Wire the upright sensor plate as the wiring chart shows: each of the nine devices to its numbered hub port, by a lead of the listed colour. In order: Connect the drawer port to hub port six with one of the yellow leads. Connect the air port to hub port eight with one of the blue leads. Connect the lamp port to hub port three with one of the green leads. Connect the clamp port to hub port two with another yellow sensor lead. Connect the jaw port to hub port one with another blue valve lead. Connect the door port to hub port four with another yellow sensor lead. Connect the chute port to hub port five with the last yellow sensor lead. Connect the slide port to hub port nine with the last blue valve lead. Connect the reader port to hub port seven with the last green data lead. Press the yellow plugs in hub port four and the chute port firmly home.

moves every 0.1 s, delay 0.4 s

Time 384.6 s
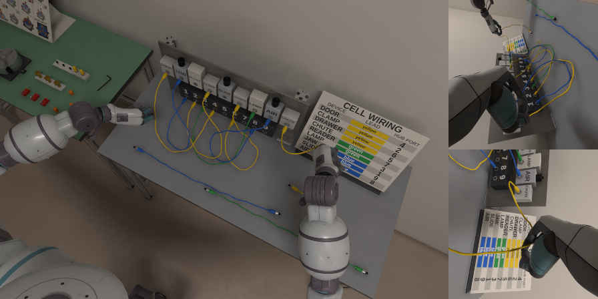C565 R597749351576562520474500597000t523551633i528565636m509556578e567769218 L416767417526562574404507528006t524461633i527423635m509446592e282734325

R473516495498497505500
R473516495498497505500
R472516495498497506500
R473516495498498506500
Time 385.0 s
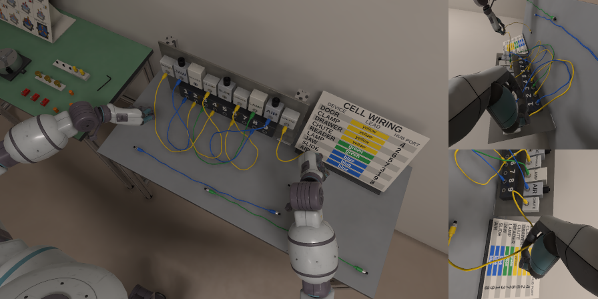C565 R585757349573565521472500596000t523551633i528565636m509556578e564774215 L415767417526562574404507528006t524461633i527423635m509446592e282734325

R473516495498498506500
R472517495498497506500
R472516496498497505500
R473517496497497505500
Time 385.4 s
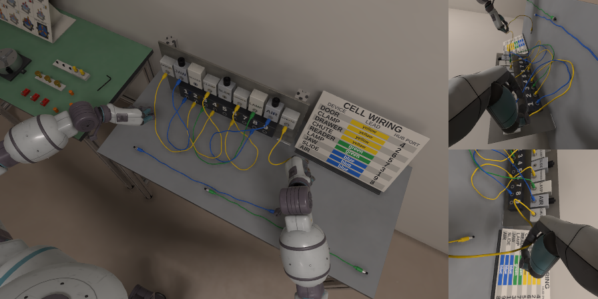C565 R572765346566571522468500595000t523551633i528565636m509556578e562778213 L415767417526562574404507528006t524461633i527423635m509446592e282734325

R473517497497497506500
R473517498498497506500e489512501
R473517499498497506500
R473517498498498505500
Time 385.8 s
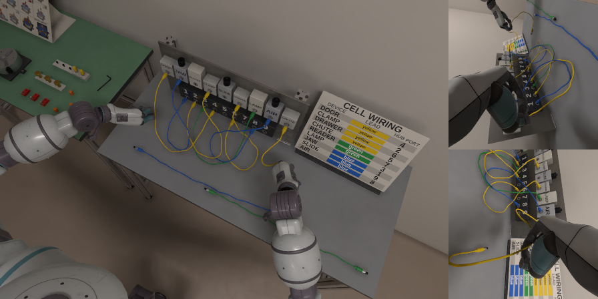C565 R560773345560577523464501593000t523551633i528565636m509556578e559782212 L415767417526562574404507528006t524461633i527423635m509446592e282734325

R472517498498498505500
R472518498498497505500
R473517499498497505500
R474516498498498505500
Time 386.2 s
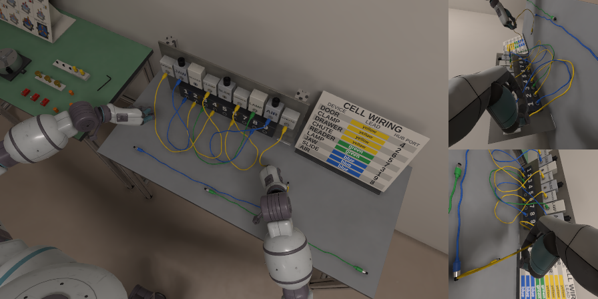C565 R550779344553582523460500592000t523551633i528565636m509556578e555786212 L415767417526562574404507528006t524461633i527423635m509446592e282734325

R475515498499498504500
R479513499499498503500
R485509499499499503500
R492505500
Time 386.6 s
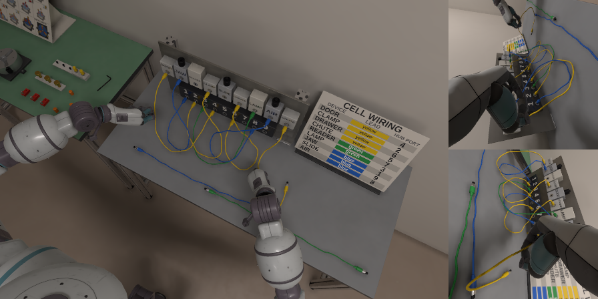C565 R536787343546586522457500590000t523551633i528565636m509556578e550791213 L415767417526562574404507528006t524461633i527423635m509446592e282734325

R497502500
hold
hold
Rt501502500i500497499m500500502
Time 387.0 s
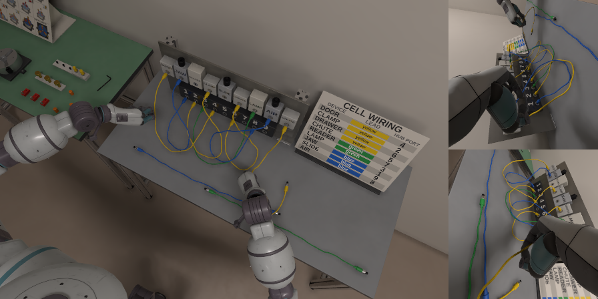C565 R528792342542588522455499589000t523551633i528565636m509556578e548794213 L415767417526562574404507528006t524461633i527423635m509446592e282734325

Rt499490507i498511506m500499506
Rt497475512i495528512m500497510
Rt497470511i495528509m500499509
Rt498476507i496527506m499501509
Rt499486503i498513502m499501506
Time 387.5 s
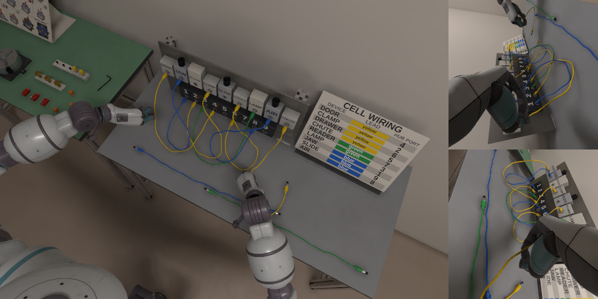C565 R528792342541588522455499589000t523549635i527567638m509555580e548794213 L415767417526562574404507528006t524461633i527423635m509446592e282734325

Ri499505501
Rm500500501
R503496500
R508490501
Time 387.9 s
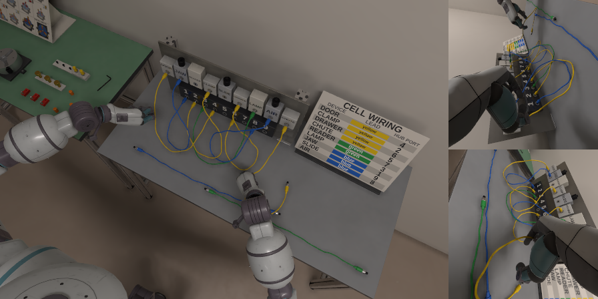C565 R528792342541588522455499589039t520519647i522601649m508555592e548794213 L415767417526562574404507528006t524461633i527423635m509446592e282734325

R514483502t502499500
R519478503
R520477503
R518480502
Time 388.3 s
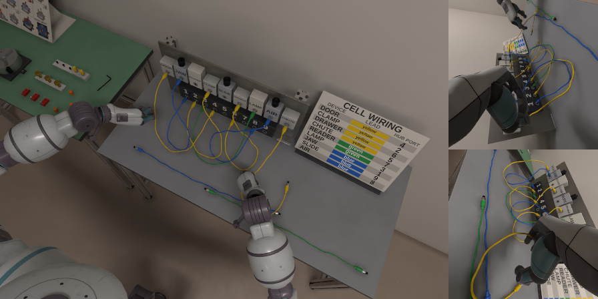C565 R529791342541588522455499589041t520516647i521601649m508555593e548794213 L415767417526562574404507528006t524461633i527423635m509446592e282734325

R515483502
R511486502
R507490501
hold
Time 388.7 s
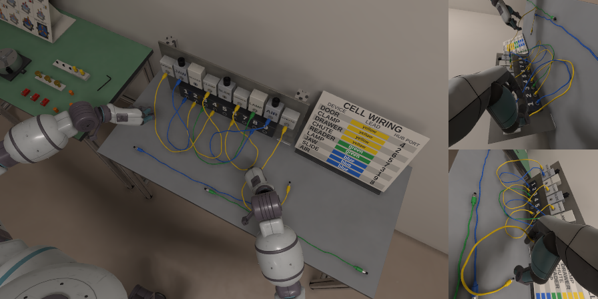C565 R537782343541588522455499589042t522515647i521601649m508555593e553788216 L415767417526562574404507528006t524461633i527423635m509446592e282734325

hold
hold
hold
hold
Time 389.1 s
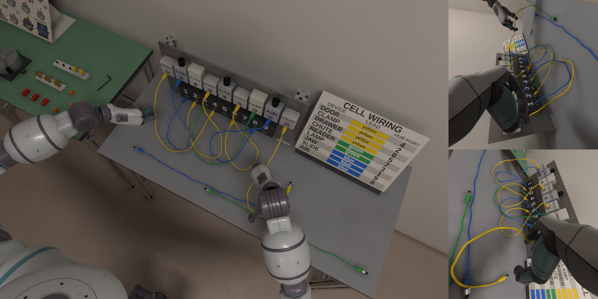C565 R540778344541589522455499589042t522515647i521601649m508555593e555786217 L415767417526562574404507528006t524461633i527423635m509446592e282734325

R498503502500499500500t500498503i500502504
R495506505500498499500t496497505i501502505
R493507507500497499500t499493505i500507505
R491506508500497500500t498490503i500511503
R490505509500497501500t501488501i500512501
R490503509500497500500t503488500i500511500
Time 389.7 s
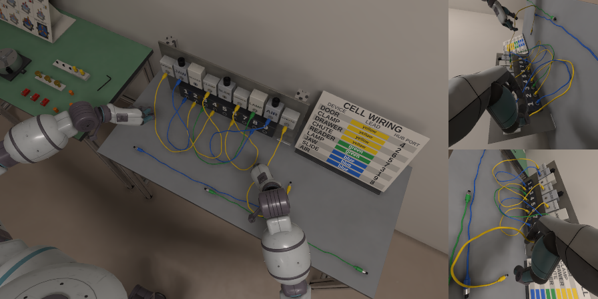C565 R540778344541588522455499589043t522515648i521601650m508555593e555786217 L415767417526562574404507528006t524461633i527423635m509446592e282734325

R492501508500497500500t502488500i500507500
R493499506500497500500t501490500i500507500
R494498505500498500500i500506499
R496498504
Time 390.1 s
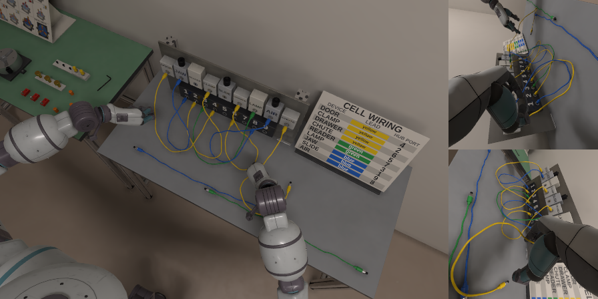C565 R536781348540588523451500587062t520502653i522615655m508555593e553787220 L415767417526562574404507528006t524461633i527423635m509446592e282734325

R498499503500499500500
R499499501
hold
hold
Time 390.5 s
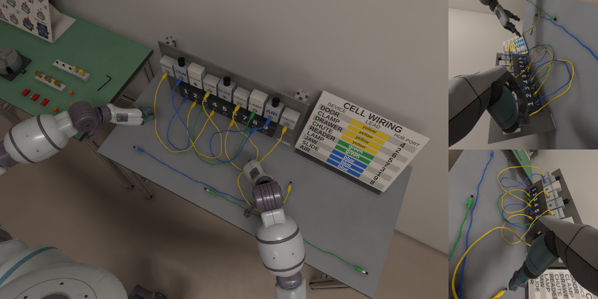C565 R533780350540588525448500585078t521490653i521624655m508555593e553787223 L415767417526562574404507528006t524461633i527423635m509446592e282734325

hold
hold
R506492497t500504500i500494501
R514484493501499500500t500507500i500490501e507494497
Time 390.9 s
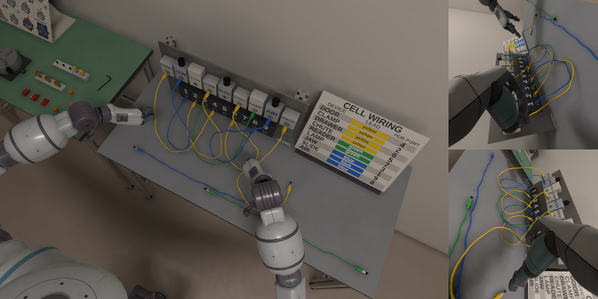C565 R533780351540588525447500585080t521490653i521626654m508555593e552787223 L415767417526562574404507528006t524461633i527423635m509446592e282734325

R523480490503495499500t500509500i500488500
R529486488505491497500t500510500i500490500
R533497489507488496500t500511500i500490500
R532511492508486496500t500511500i500490497
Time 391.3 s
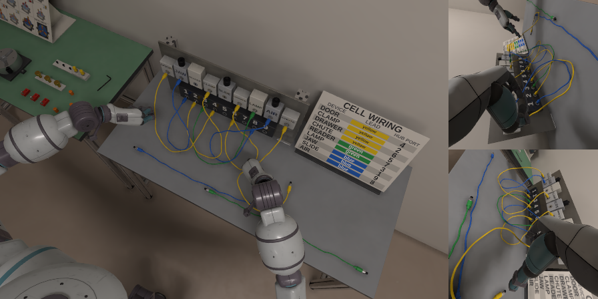C565 R534778350540588525447500585075t522493653i521622655m508555593e554785223 L415767417526562574404507528006t524461633i527423635m509446592e282734325

R528519495509485495500t500510498i501489491
R525522497509484495500t501510491i502490485
R523524498509484495500t502511485i503491484
R523524498509485496500t502509482i502492489e497503477
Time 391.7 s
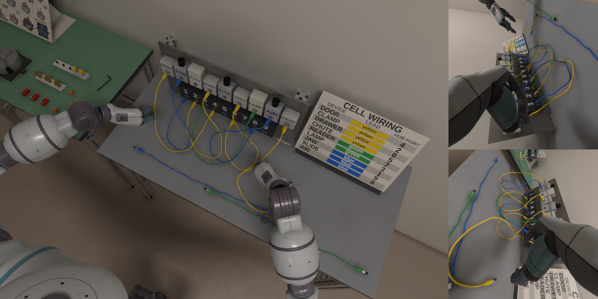C565 R544773347540585535437497578058t522504653i521609655m508555593e558782214 L415767417526562574404507528006t524461633i527423635m509446592e282734325

R522526498509485496500t501507488i501491495e495505482
R520528499509485495500t500507494i501490499e494506487
R518532500509485495500t500509498i501489500e492509492
R515533501508486495500t500509499i500495500
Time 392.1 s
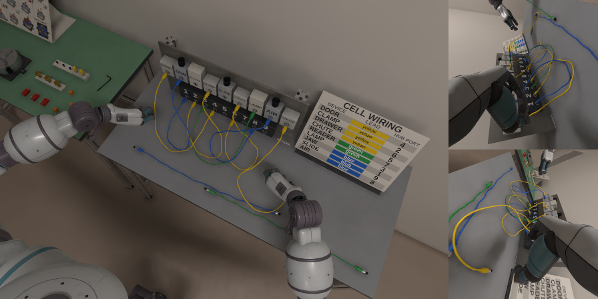C565 R556783346534575556419492559033t523520642i524593637m508555593e560782197 L415767417526562574404507528006t524461633i527423635m509446592e282734325

R511533503506490496500t500506500i500495500
R507530504503494498500t500506500i500497500
R503524503501498499500t500496500i500499500
R502517502t501499499i501496499m500500497
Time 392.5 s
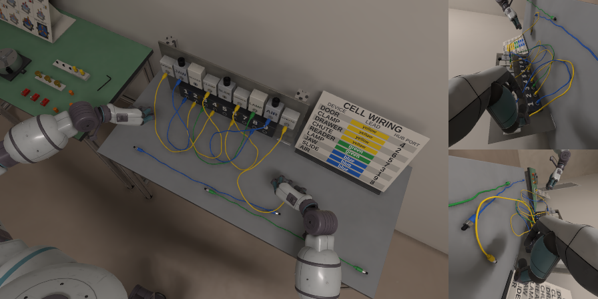C565 R564794346524565572408491538017t524530633i526580635m508555593e556786194 L415767417526562574404507528006t524461633i527423635m509446592e282734325

R501509501t501500500i500499500m501500500
R500503501t500503500m500500501
Rt500504501
Rt499500500
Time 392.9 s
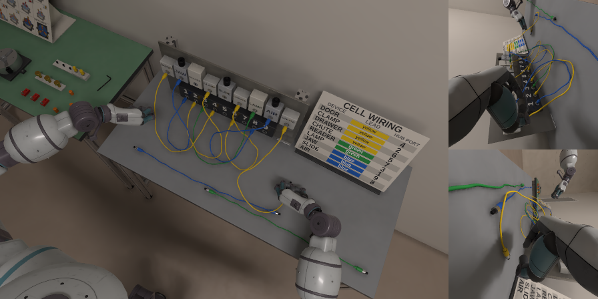C565 R567806348520561577405492531013t524533633i526578635m508555593e553790195 L415767417526562574404507528006t524461633i527423635m509446592e282734325

R500501500t500502499i500498499m500500498
R500509502t500502500i500501500m500500499
R501517505t500501500i500499500
R501519506t500503499i500498499m500500498
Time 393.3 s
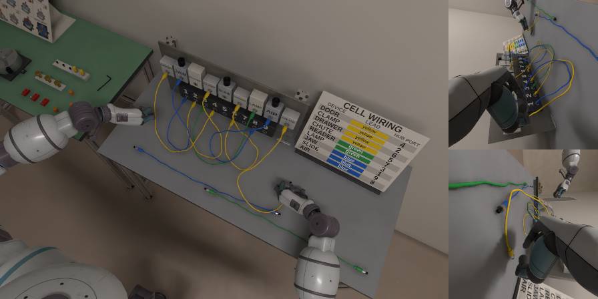C565 R567807348520561576405493531009t524536633i526577635m508555593e553790195 L415767417526562574404507528006t524461633i527423635m509446592e282734325

R501515506t499500500i500501500m500500501
R500511503t500501500
R500509501
R500508500
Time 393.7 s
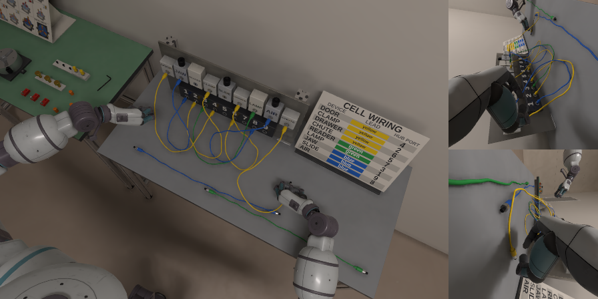C565 R567811349520561576405493531008t524537633i526576635m508555592e552791196 L415767417526562574404507528006t524461633i527423635m509446592e282734325

R500508500
hold
R500504500t501500501
hold
